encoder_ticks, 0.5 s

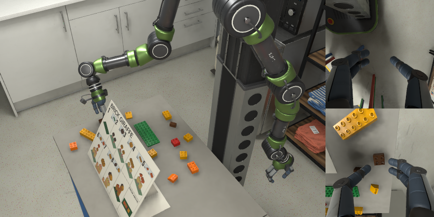R joints 13 7 72 35 -99 61, 465 -248 863, 0 0 -100, 26 -97 0, 39, tips 0 -29 145, 12 27 146, -12 27 146. L joints -7 -41 43 0 -43 0, -239 262 684, -2 0 -100, -99 13 2, 46, tips 0 32 145, 12 -31 147, -12 -31 147. Torso joints 814. Base. Camera 551 972 1985, -23 -70 -68, -95 33 -2
2199,2132,2862,2445,926,2743,39,0,-29,145,12,27,146,-12,27,146,1965,1580,2533,2044,1563,2047,46,0,32,145,12,-31,147,-12,-31,147,814,0,0,2048

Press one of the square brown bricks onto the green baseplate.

2197,2162,2747,2439,994,2691,35,0,-25,146,12,23,147,-12,23,147,1965,1580,2533,2044,1563,2047,46,0,32,145,12,-31,147,-12,-31,147,814,0,0,2048
